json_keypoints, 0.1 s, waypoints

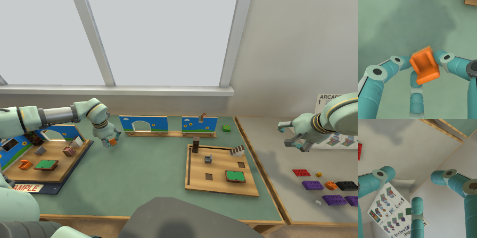R 580 -279 229, 59 -5 -80, 78 28 56, 49, tips 0 -41 146, 25 15 147, -24 14 147. L 434 521 60, 11 17 -98, 83 -56 0, 27, tips 0 32 148, 13 -9 150, -14 -9 150. Base. Camera 107 27 589, 74 24 -63, 31 -95 0
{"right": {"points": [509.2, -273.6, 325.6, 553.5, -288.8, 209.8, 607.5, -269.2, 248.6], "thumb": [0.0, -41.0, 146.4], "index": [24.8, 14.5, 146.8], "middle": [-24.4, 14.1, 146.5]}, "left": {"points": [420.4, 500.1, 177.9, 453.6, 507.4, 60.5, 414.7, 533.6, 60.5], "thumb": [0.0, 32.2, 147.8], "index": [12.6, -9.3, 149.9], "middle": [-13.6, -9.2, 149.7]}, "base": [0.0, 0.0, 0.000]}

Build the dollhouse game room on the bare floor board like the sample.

{"right": {"points": [509.4, -273.5, 325.7, 553.6, -289.5, 210.1, 606.9, -270.0, 248.0], "thumb": [0.0, -40.9, 146.4], "index": [24.4, 14.4, 146.9], "middle": [-24.5, 14.1, 146.5]}, "left": {"points": [422.1, 484.5, 187.9, 448.3, 498.1, 70.4, 419.4, 514.0, 70.5], "thumb": [0.0, 22.2, 144.9], "index": [10.2, -4.1, 148.2], "middle": [-11.4, -3.2, 148.0]}, "base": [0.0, -0.2, 0.000]}
